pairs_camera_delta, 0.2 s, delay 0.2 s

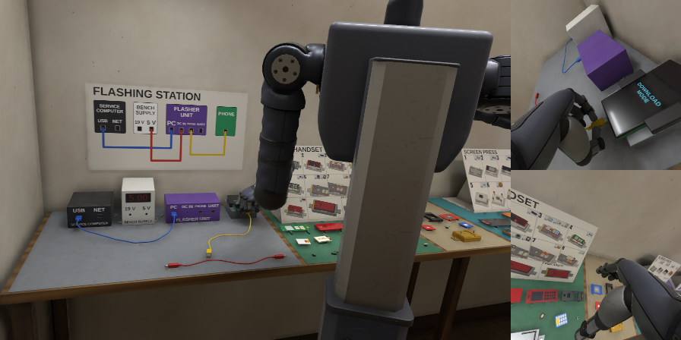R 479 -69 1231, -9 96 27, 18 -25 95, 96, tips 15 -12 123, 21 106 124, 4 106 125, -13 107 122, -28 104 102. L -29 160 1302, -15 93 33, 94 2 34, 2, tips 17 -34 106, 18 -58 108, 6 -45 62, -10 -43 56, -22 -42 51. Base. Camera 1341, 8 -96 -27

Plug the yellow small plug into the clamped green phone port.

R: position x=+0 y=+0 z=+0 | L: position x=-1 y=-1 z=+2 rotation rx=+0.1 ry=+0.0 rz=+0.0 grip=-2 thumb thumb_x=+2 thumb_y=-14 thumb_z=-8 index index_x=+3 index_y=+14 index_z=-9 middle middle_x=+0 middle_y=+0 middle_z=+0 ring ring_x=+0 ring_y=+0 ring_z=+0 little little_x=+0 little_y=+0 little_z=+0 | base forward=+0 left=+0 turn_left=+0.0
